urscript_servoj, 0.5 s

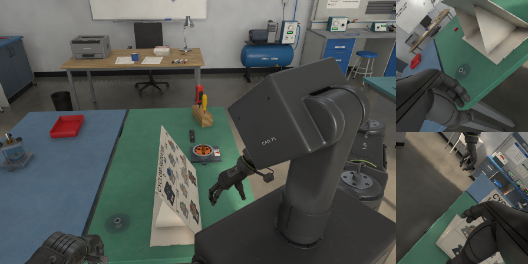R joints 86 72 -94 137 83 -48 0, 372 -149 241, 0 0 -100, 42 91 0, 81, tips 12 -10 103, 20 89 104, 5 89 105, -8 34 55, -19 34 49. L joints 63 78 -83 125 58 -43 27, 442 251 171, 0 0 -100, -87 50 0, 12, tips 13 -27 105, 20 -51 105, 5 -51 106, -9 -34 56, -18 -33 50. Torso joints 797. Base. Camera -88 270 854, 71 -48 -51, -55 -83 0
servoj([1.4992, 1.2585, -1.6489, 2.3862, 1.4502, -0.8413, -0.0052]) # right
rq_move(0) # right
set_thumb([0.012, -0.010, 0.103]) # right
set_index([0.020, 0.089, 0.104]) # right
set_middle([0.005, 0.089, 0.105]) # right
set_ring([-0.008, 0.034, 0.055]) # right
set_little([-0.019, 0.034, 0.049]) # right
servoj([1.1006, 1.3576, -1.4439, 2.1842, 1.0087, -0.7571, 0.4734]) # left
rq_move(216) # left
set_thumb([0.013, -0.027, 0.105]) # left
set_index([0.020, -0.051, 0.105]) # left
set_middle([0.005, -0.051, 0.106]) # left
set_ring([-0.009, -0.034, 0.056]) # left
set_little([-0.018, -0.033, 0.050]) # left
set_torso([0.797])
set_base([0.000, 0.000, 0.0000])

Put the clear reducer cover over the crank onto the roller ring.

servoj([1.4990, 1.2587, -1.6490, 2.3852, 1.4513, -0.8408, -0.0068]) # right
set_ring([-0.009, 0.034, 0.055]) # right
set_little([-0.018, 0.034, 0.048]) # right
servoj([1.0904, 1.1191, -1.4171, 1.9728, 0.8877, -0.8414, 0.6511]) # left
rq_move(122) # left
set_thumb([0.013, -0.013, 0.105]) # left
set_index([0.020, -0.067, 0.105]) # left
set_middle([0.005, -0.067, 0.106]) # left
set_ring([-0.009, -0.034, 0.055]) # left
set_little([-0.017, -0.033, 0.050]) # left
